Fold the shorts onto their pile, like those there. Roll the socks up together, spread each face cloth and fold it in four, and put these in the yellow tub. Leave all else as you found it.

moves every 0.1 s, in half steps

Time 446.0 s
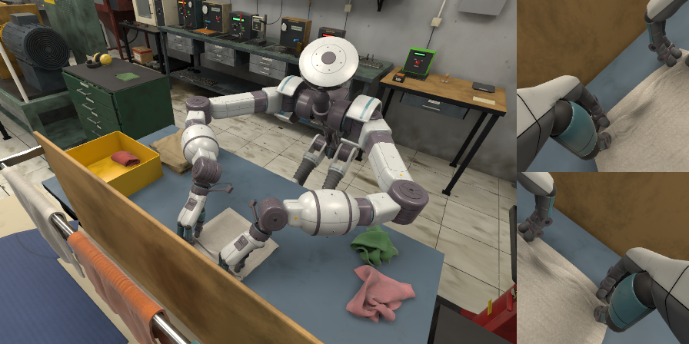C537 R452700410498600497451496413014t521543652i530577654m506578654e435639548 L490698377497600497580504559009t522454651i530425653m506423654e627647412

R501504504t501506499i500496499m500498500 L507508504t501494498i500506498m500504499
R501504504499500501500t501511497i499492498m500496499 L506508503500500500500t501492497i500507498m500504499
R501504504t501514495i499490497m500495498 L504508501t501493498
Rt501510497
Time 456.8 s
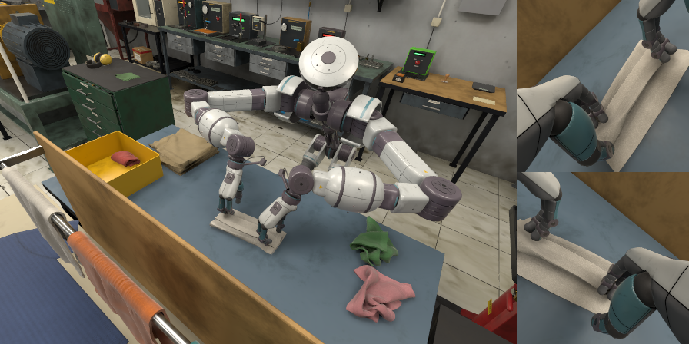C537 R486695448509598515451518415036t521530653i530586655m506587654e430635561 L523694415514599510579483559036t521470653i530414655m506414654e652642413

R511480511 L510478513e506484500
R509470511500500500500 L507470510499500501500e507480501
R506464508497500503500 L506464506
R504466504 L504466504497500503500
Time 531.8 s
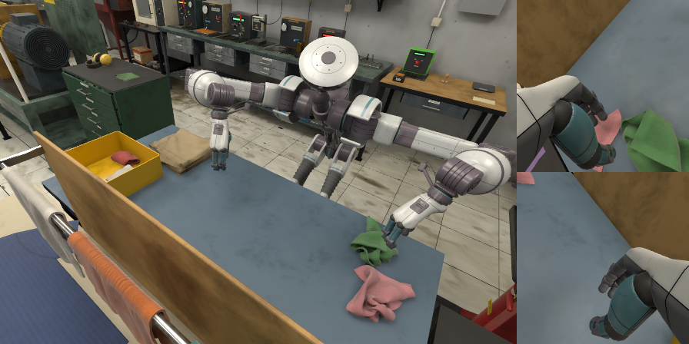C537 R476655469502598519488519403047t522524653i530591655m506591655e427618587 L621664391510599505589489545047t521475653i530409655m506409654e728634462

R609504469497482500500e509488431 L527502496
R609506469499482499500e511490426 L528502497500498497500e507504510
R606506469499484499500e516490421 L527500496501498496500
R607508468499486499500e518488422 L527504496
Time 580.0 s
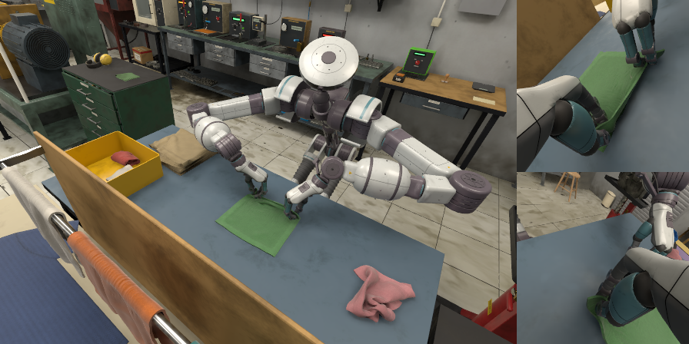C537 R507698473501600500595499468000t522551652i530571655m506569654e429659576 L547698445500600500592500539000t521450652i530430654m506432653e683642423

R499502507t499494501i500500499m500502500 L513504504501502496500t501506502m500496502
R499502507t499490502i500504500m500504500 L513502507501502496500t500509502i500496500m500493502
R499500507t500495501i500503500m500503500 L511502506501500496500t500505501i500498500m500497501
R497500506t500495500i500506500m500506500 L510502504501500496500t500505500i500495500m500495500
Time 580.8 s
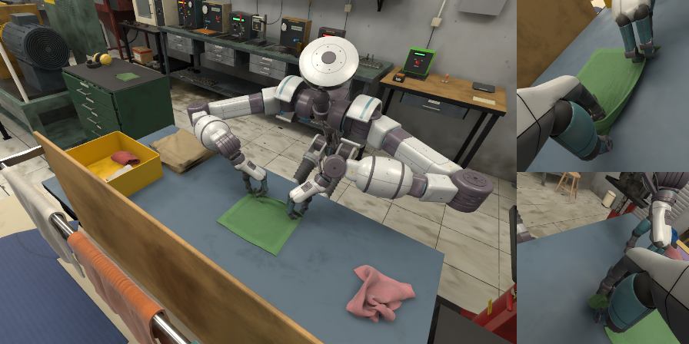C537 R506698476500600500595500468021t521539653i530579655m506580654e429659579 L551698447504600501592496538020t521461653i529420655m506422655e685642424

R496500504t500498500i500503500m500503500 L504500501501500499500t500502500i500498500m500498500
Rt500496500i500505500m500505500 L504500501501500499500t500505500i500496500m500497500
R497498503m500502500 Lt500502500i500498500m500499500
R499494501500502500500t500495500i500506500m500505500 L500494500t500505500i500495500m500496500
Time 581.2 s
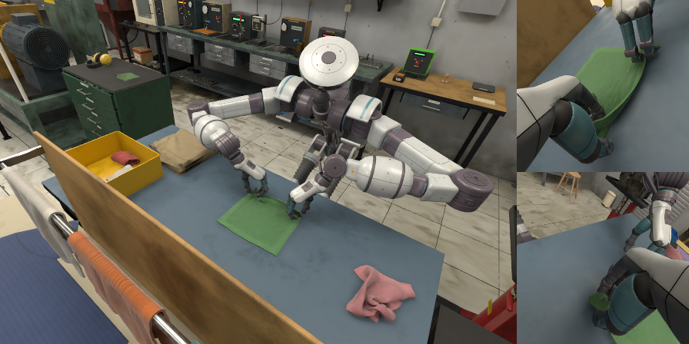C537 R506698476500600500595500468030t521534653i530584655m506585654e429659580 L552698447504600502592495538028t521465653i529416655m506418655e685642424

R497486500t501497500i500503500m500502500 L499488499501498499500t500502500i501498500m500499500
R497478500500506500500t501495500i499505500m499504500 L497478497t500504500i501496500m500496500
R496470499500508500500t500497500i499503500 L497472497500496500500t500502500i500501500m500498500
R499468499500510500500t500496500i499504500m500504500 L496466496t500505500i500498500m500495500e491480497
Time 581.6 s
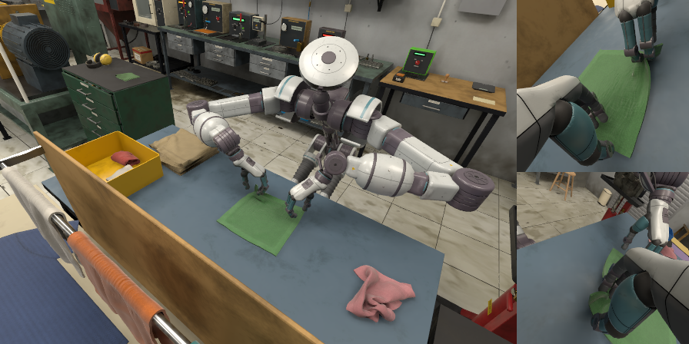C537 R505694476500600500594500465039t521530653i529589655m505590654e428657581 L551694446505600502592495539035t521469653i530413655m506415655e684640424

R499466499500510500500m500502500 L494466497500496500500t500502500i500501500m500499500
R499470499500512500500t500496500i500502500m500502500 L494468494500496500500t500504500i500497500m500496500
R497474497500512500500i501500500m500499500e496478507 L494474494500494500500t500501500i500499500m500499500
R497482497500514500500t500497500m500499500e497482506 L494482494t501504500i500496500m500496500
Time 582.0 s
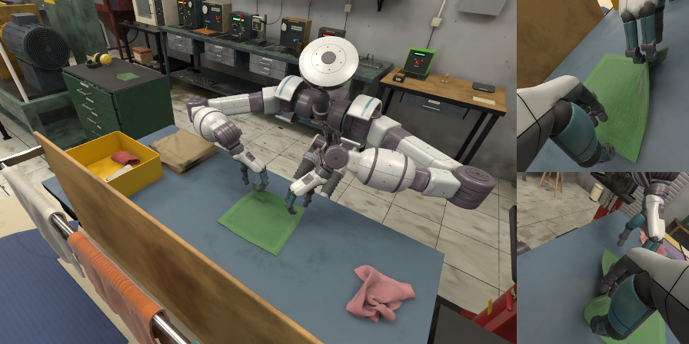C537 R504688476500600500590500457046t521526653i530592655m505591654e428654581 L550687445504600502590495543041t521472653i530411655m506411655e683637423

R496488496500514500500 L494490494500496500500
R496492496500514500500 L494494494500496500500
R497494494500514500500m500501500 L494494494500496500500t500501500
R497494494500516500500 L493496493500496500500t500501500
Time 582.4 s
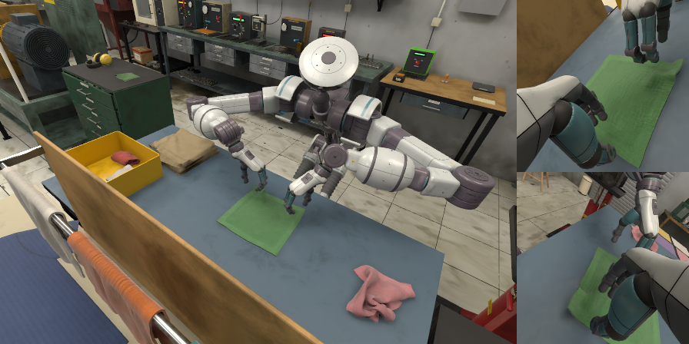C537 R504686475500600500586500449046t521525653i530592655m505591654e427652583 L549686444504600502589495545046t522475653i530409655m506408655e682637422

R496496493500516500500 L493496493500496500500
R496494493499518499500 L491496492500496500500
R494494492499520499500t500499500i500501500 L491496492499496501500i500499500m500499500
R494494492500520500500 L491496492499496501500
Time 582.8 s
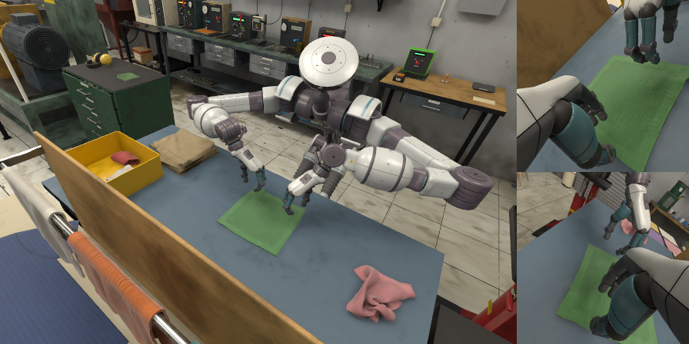C537 R503685473501600500579500438047t521524653i530592655m505592655e427652584 L547685443504600503588495547047t522476653i530409655m506408655e680637422

R493496490500522500500 L491496492500496500500
R493496490499522501500 L491496489500496500500
R493496490499524501500m500501500e499486507 L489496489500496500500t500501500
R494494489500524500500 L489496489499494501500
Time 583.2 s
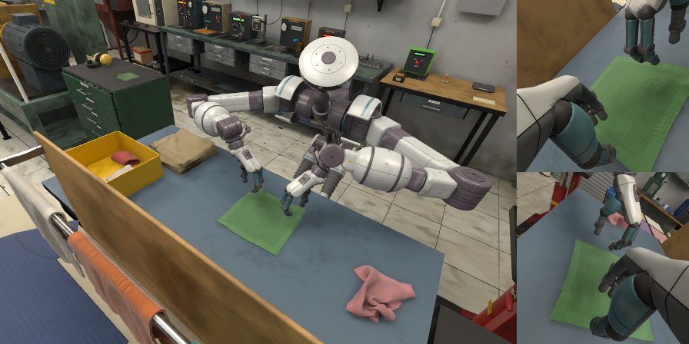C537 R501684471500600500566500425048t521524653i530592655m505592655e427650585 L545684441504600503586496550048t521476653i530408655m506408655e678636421

R494494489500526500500 L489496489
R493498487500528500500 L490498487499496501500
R491498486499530501500t500499500 L490498487499496501500t500501500i500499500
R491498486500530500500 L489498486499494501500
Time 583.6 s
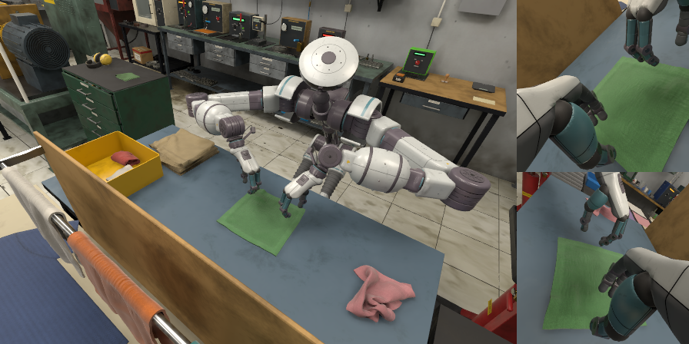C537 R500683468500600500550500414049t521524653i530592655m505593655e427648586 L543684438503600502585497553049t521477653i530407655m506408655e676636420

R491496486499530499500 L487498487
R491496486499532499500 L486498486500496500500
R490496485499534501500i500501500e499490493 L487498485500494500500m500499500e487492496
R491498483499534501500e500488489 L487498485499494501500
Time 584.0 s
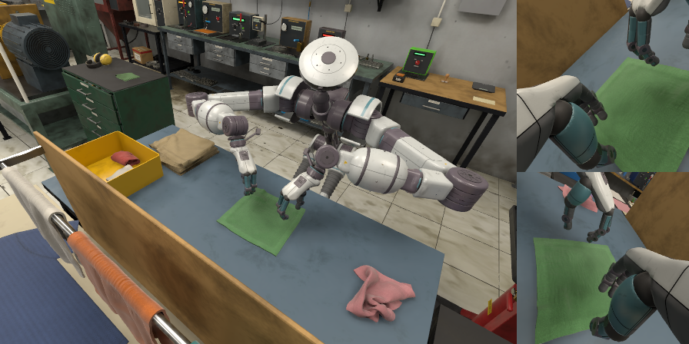C537 R498683465500600500529500404049t521523653i530593655m505593655e426647585 L540683435502600502583497556050t521477653i530407655m506407655e673636419

R493498482499536501500 L487498485499494501500
R493498482500536500500 L487500485499496501500
R490498482500538500500t500499500m500501500 L486500483499496501500t500501500i500499500
R489500480500538500500 L484500482499494501500
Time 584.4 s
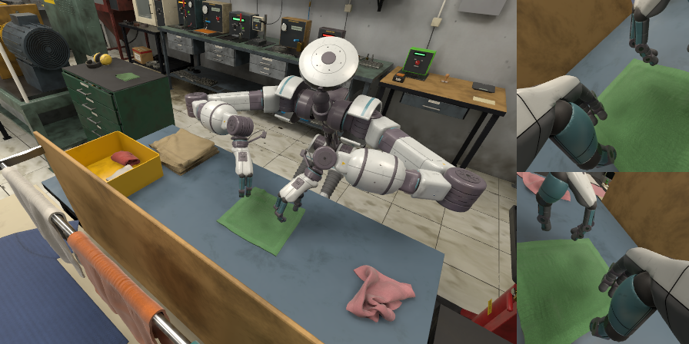C537 R496682462501600500507500400050t521523653i530593655m505593655e427646581 L538683432501600501581498558050t521477653i530407655m506407655e671636418

R489500480500540503500 L484498482499494501500
R490500479500540503500 L484498482499494501500
R490498479501540501500i500501500e505492460 L484500482499496501500m500499500
R491500480500536500500e507492462 L486502483499496501500
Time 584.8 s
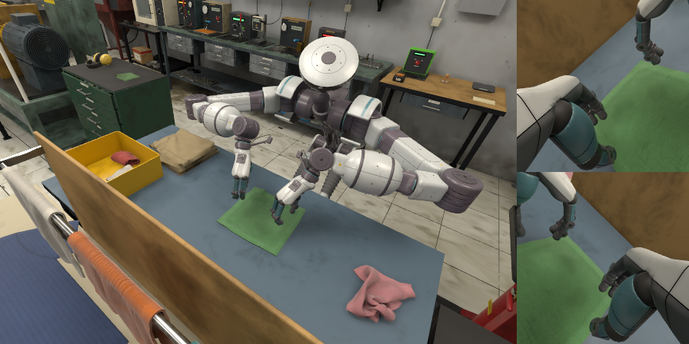C537 R494682458501600500479500402051t521522653i530594655m505594655e428646574 L534683429501600501579499562051t521478653i530406655m506406655e668636417

R491498483499530501500e507494467 L489500486499496501500
R494500489500522503500e504498476 L491500489499496501500
R497500492501516501500 L493498493
R499502496
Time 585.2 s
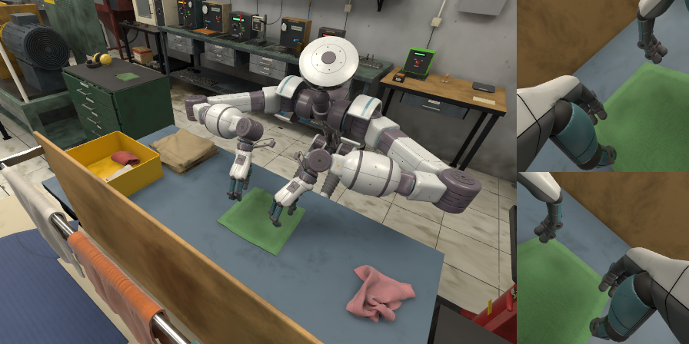C537 R493682455500600500462500408051t521522653i530594655m505594655e429645569 L532683426500600500577500563052t521478653i530406655m506406655e666636417

hold
R500500500499500501500
L500500500
hold
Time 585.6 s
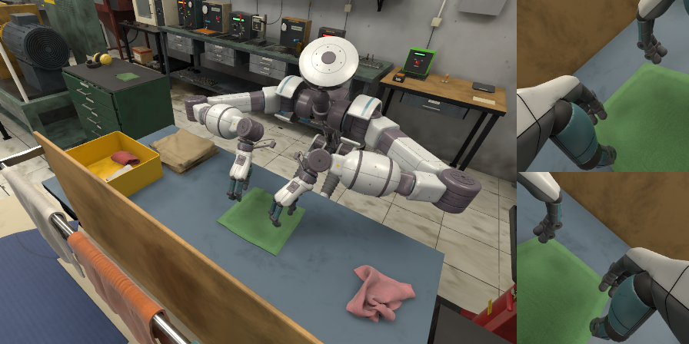C537 R493682455500600500461499408051t521522653i530594655m505594655e429646568 L532683426500600500577500563052t521478653i530406655m506406655e666636416

hold
R503506500 L500506503500496500500
R506514500 L503512506500494500500
R510524501 L504520510499492501500
R511530500 L506524508499490501500
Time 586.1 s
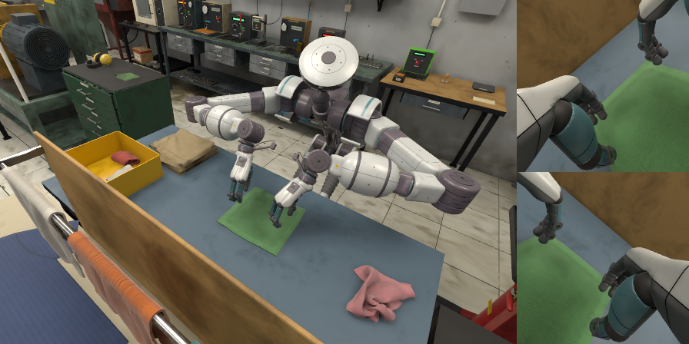C537 R493684455500600500462499408051t521522653i530594655m505594655e429647568 L533684427500600500576500565052t521478653i530406655m506406655e666637416

R513534501497502500500 L506528508499488501500
R511534500 L504530510499488501500
R508534500e501514499 L504530510499490501500
R507532499 L504528507499492501500e494506500
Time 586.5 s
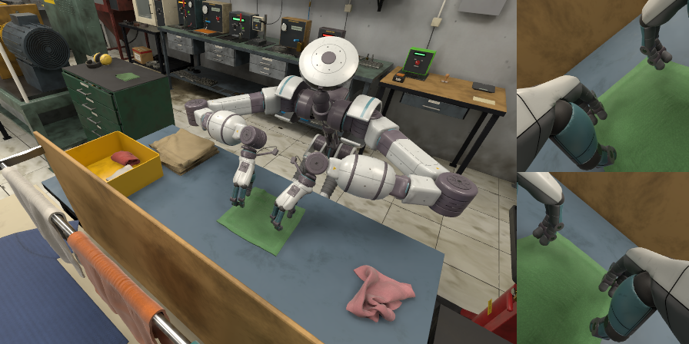C537 R496691455500600498461498408051t521522653i530594655m505594655e430651567 L534691429498600499570502572052t521478653i530406655m506406655e665640416

R504530499499500501500 L501526504
R503526500 L500524503
R501526501 L501526501
R499524501 L500524500
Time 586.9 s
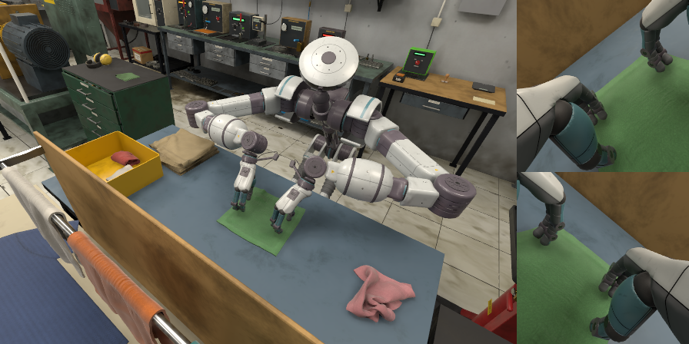C537 R497697455499600498461497408051t521522653i530594655m505594655e430653568 L534696429498600499568502573052t521478653i530406655m506406655e665642416

R500522500 L500520500
R500516500 L500516500
R500510500 L500512500
R500508500t501501500i500498500m500499500 L500510500t500499500i500502500m500502500
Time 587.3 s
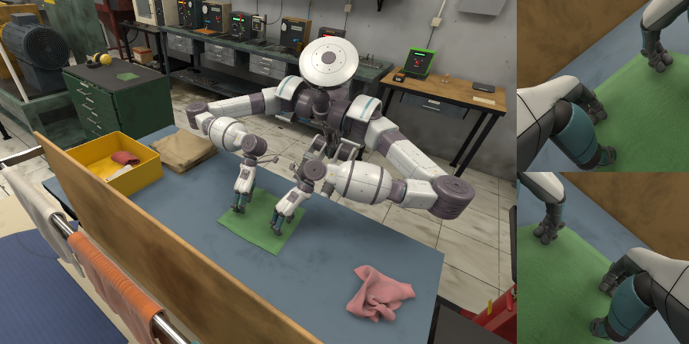C537 R497700455499600498461498408051t521522653i530594655m505594655e430655568 L534698429498600499568503573052t521478653i530406655m506406655e665643416

R499510499t501504500i500497500 L500512500t500497500i500503500
Rt501508499i500495499m500497499 Lt501492499i500506499m500503499
Rt502515498i500491499m500495499 Lt502485498i500509499m500505499
Rt502520496i500488497m501493498 L500512497t502479496i499513497m500507498
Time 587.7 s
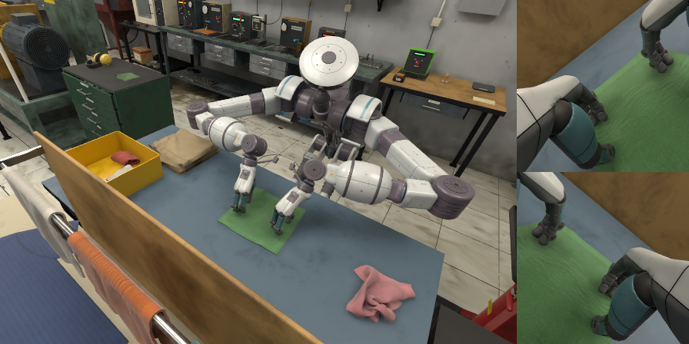C537 R497700455499600498461498408040t521530652i530588654m505591654e430655568 L534699430498600499568502573040t521471652i530412654m506409654e665644416

Rt502519496i500488498m501492499 Lt502480496i499513498m500508499
Ri500492498m500494499 Lt501488497m500507499
Rt500503500i500496500m500496500 Lt500497500
Rt500498502i500499501m500497501 Lt499502502i500501500m500502501
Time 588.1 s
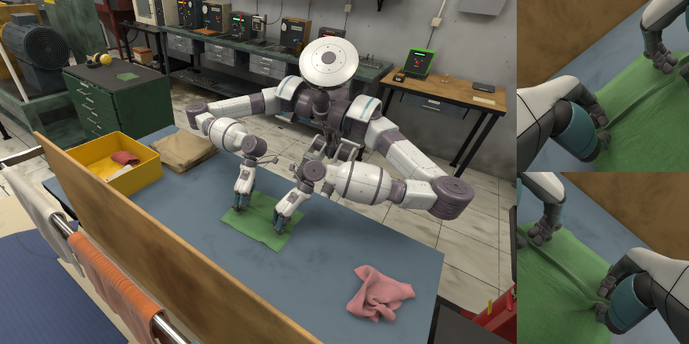C537 R497700455499600497461497408014t523546649i530578652m506583652e430656568 L534699429498600498568503573012t523453649i529424652m506418652e665644416

Rt499496502i500500501 Lt499505503i500499501
Rt499496502 L501506501499500499500t499506502
R499506501500500500500m500498501 Lm500501501
Rt499497502i500500501 Lt499505502i500499501
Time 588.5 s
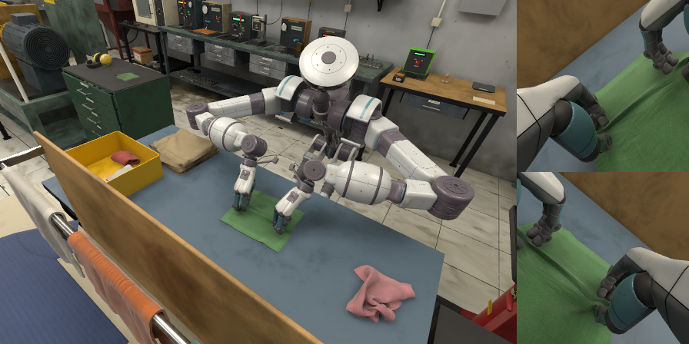C537 R497700455499600497461497408016t522543651i530578653m506581654e430656568 L534699429498600497568504573015t522457651i529423653m506419653e665644416

L501508499
R500508500500500500500
R500508500t500497501m500498500 Lm500501500
Lt500504501
Rt500496501 Lm500501501
Lt499505501i500499501
hold
Rt500496501 L501510499500500500500t500503501
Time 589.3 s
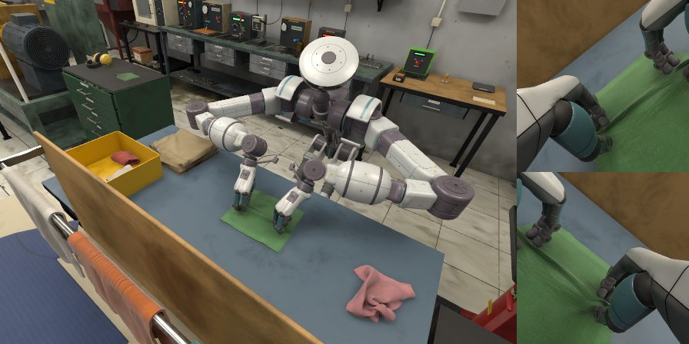C537 R497700455499600497461496408015t522543652i530578654m506579654e430656568 L534699429498600497569504573017t522459652i529423654m506421654e665644416

Rt500495501i500501501m499500500 Lt500502501
Rt500496501i500499501m499499500 Lt500498500i500502499m500502499
R499508501500500500500t500501500i500499500m500499500 Lt500494499i500505499m500503499
R499508501499500501500t501508498i500495498m500496499 L501510499500498500500t501488496i500509497m500505498
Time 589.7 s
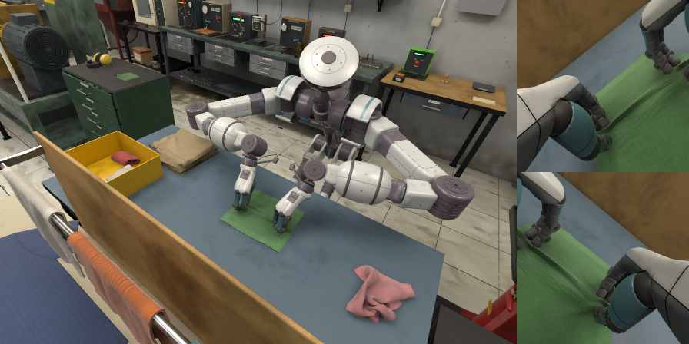C537 R497700455499600496461496408016t522542652i530577655m506578654e430656568 L534699429497600497569504573013t522457652i530424654m506423654e665644416

Rt501515496i499490497m500494498 Lt502483494i500512496m500506498
Rt501515496i499490497m500494498 L501508499499500501500t501487496i500509497
L501508499t501491497i500507498
Rt501508498
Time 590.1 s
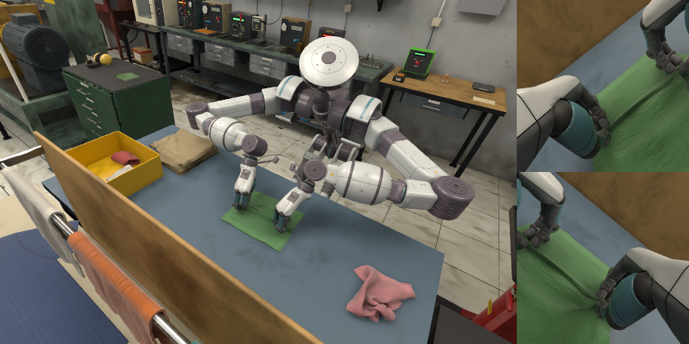C537 R497700455498600496461495408004t522550651i529574653m506574653e430656569 L534699429496600496568505573003t523450650i530428653m506427652e665644417

Rt501505498i500494498 Lt500493498i500507498m500502500
Rt501511496i500491497m500495498 Lt501486495i499511496m500505499
Lt501484495i499513496
Rt502518493i500486495m501493497 Lt502482493i499514495m501506498
Rt502519493i500485495 Lt502481493i500516495m501506498
Rt502519492m501493497 Lt502480492i500516494m501507498
Ri499484494m500492497 L501508499
Rt502519492 Li499517494
Lt502479492m500507497
Rm500492497
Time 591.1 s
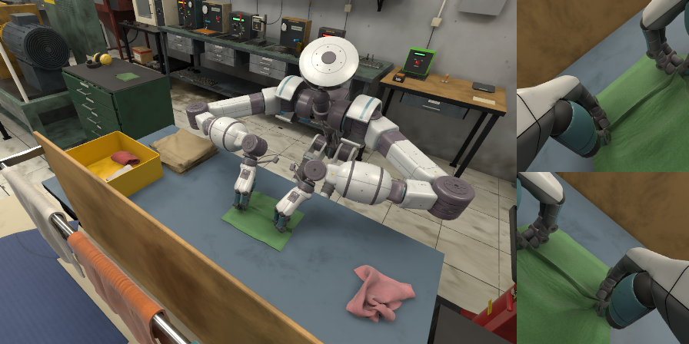C537 R497700455498600495461495408001t522551650i530573654m506572653e430656569 L534699429496600496568506573001t523450651i530428654m506429653e666644417

Ri500483494 Lt502478491i500518493m500507497
hold
Rt502520492
Rm501492497 Lm500507497
hold
L500508500
R500506500t502521491 L500506500
R500504500 L500502500m501507497
R500500500 L500498497
